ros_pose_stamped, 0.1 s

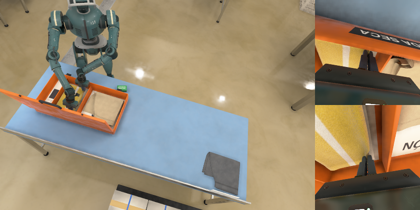R 678 -211 41, 33 -17 -93, 46 89 0, 4. L 469 -101 42, 12 -7 -99, 46 89 0, 4. Base. Camera 1516 138 1599, -45 22 -87, 21 97 14
right_pose: {position: {x: 0.6784, y: -0.2111, z: 0.0414}, orientation: {x: 0.231, y: 0.954, z: -0.046, w: 0.184}}
right_gripper: {position: 0.0040}
left_pose: {position: {x: 0.4686, y: -0.1014, z: 0.0422}, orientation: {x: 0.233, y: 0.970, z: -0.019, w: 0.069}}
left_gripper: {position: 0.0039}
base: {forward: 0.0000, left: 0.0000, turn_left: 0.000}

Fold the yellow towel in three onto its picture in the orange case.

right_pose: {position: {x: 0.6799, y: -0.2095, z: 0.0414}, orientation: {x: 0.231, y: 0.954, z: -0.046, w: 0.184}}
right_gripper: {position: 0.0170}
left_pose: {position: {x: 0.4692, y: -0.0994, z: 0.0412}, orientation: {x: 0.234, y: 0.970, z: -0.019, w: 0.069}}
left_gripper: {position: 0.0170}
base: {forward: 0.0000, left: 0.0001, turn_left: 0.000}
